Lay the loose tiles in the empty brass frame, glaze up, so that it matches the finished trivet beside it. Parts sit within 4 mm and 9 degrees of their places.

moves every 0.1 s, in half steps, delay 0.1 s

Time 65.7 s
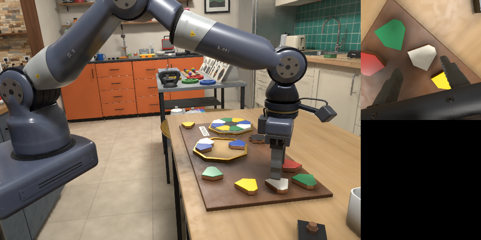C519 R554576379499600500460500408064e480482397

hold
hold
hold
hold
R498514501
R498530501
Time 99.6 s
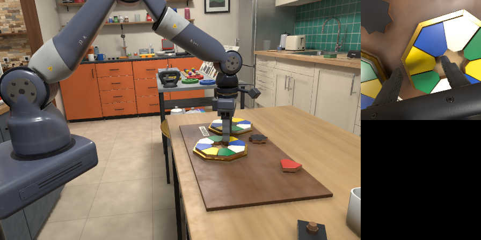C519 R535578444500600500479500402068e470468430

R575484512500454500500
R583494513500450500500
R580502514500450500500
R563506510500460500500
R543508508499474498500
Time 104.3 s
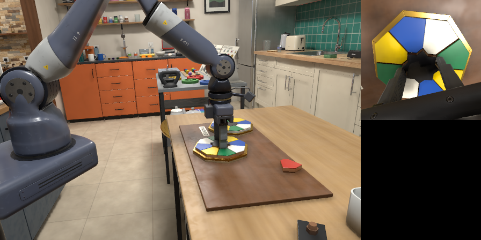C519 R527581433499600500513500401053e467463424

hold
hold
R497498499500500500510
R497498499500500500507
hold
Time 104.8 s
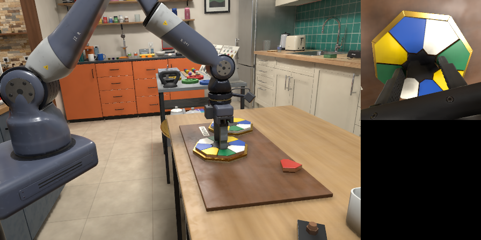C519 R527581433499600500513500401060e467463424

R500500500
R500492500
R498480501
R497468499500500500510
R495462498
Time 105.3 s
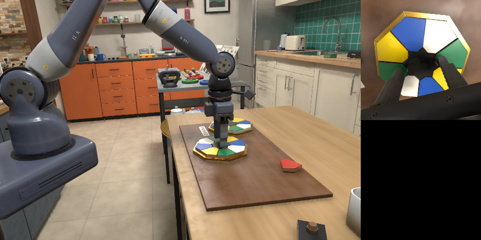C519 R526577433499600500513500401063e465461424

R487452499
R473442498
R461436495
R449436491
R440438491
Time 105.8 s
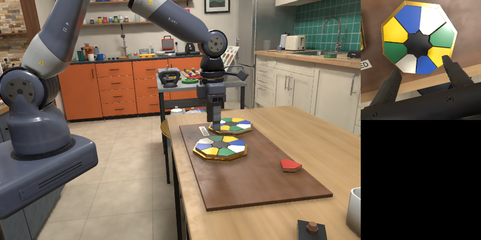C519 R517560432500600500513500401070e453451422

R431442490
R424446489
R421450488500500500500
R428458489
R444468491
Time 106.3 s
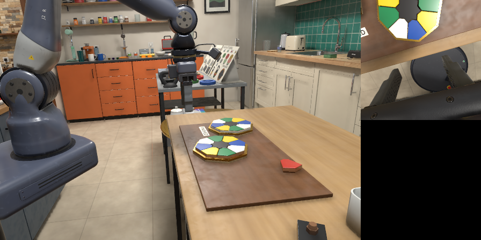C519 R499548429500600500513500401070e430440419

R468482496
R487492499
hold
hold
hold
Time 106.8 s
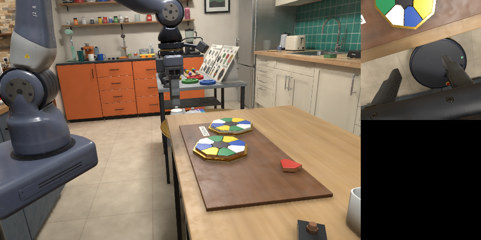C519 R494545428500600500513500401070e426439418

hold
hold
hold
hold
hold
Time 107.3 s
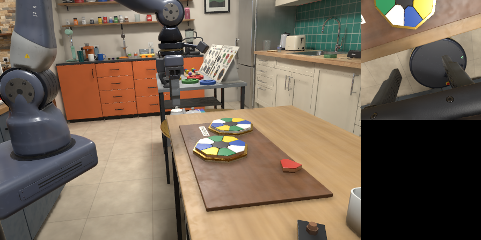C519 R494545428500600500513500401070e426439418

done
